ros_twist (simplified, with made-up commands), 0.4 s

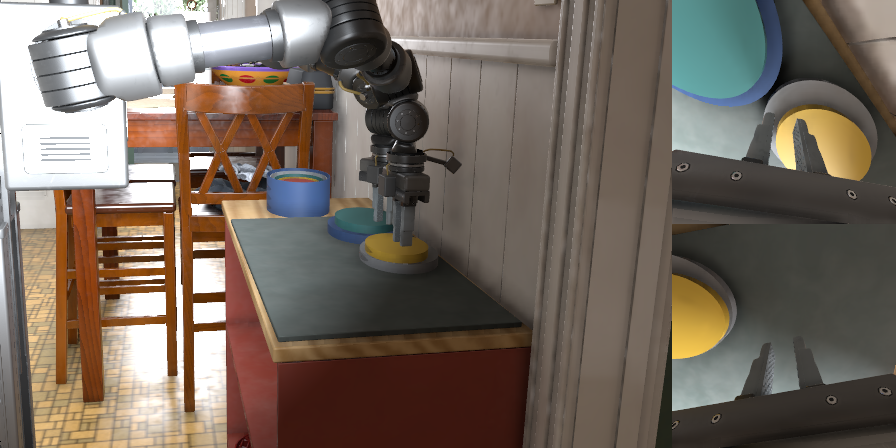R 602 -103 103, -1 0 -100, 5 -100 0, 23. L 651 147 80, 0 0 -100, 53 -85 0, 23. Base. Camera 133 -1386 451, 25 94 -23, 97 -25 2

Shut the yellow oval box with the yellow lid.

right_twist: {linear: {x: 0.087, y: 0.098, z: -0.047}, angular: {x: 0.01, y: 0.00, z: -0.17}}
right_gripper: {position: 0.023}
left_twist: {linear: {x: 0.003, y: 0.040, z: 0.000}, angular: {x: -0.01, y: 0.00, z: -1.13}}
left_gripper: {position: 0.023}
cmd_vel: {linear: {x: 0.000, y: 0.000}, angular: {z: 0.000}}
